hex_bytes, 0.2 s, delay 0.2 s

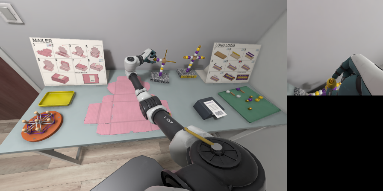R 114 358 687, 84 46 28, 9 -64 76, 13, tips 15 26 125, 15 65 126, 6 43 73, -10 41 65, -21 39 59. Base. Head -35 41. Camera 534, 7 75 66, 100 -9 0

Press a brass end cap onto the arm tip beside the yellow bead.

800800800800800800CA07FF8167F3800800800800800800800800800807802817800800800800800
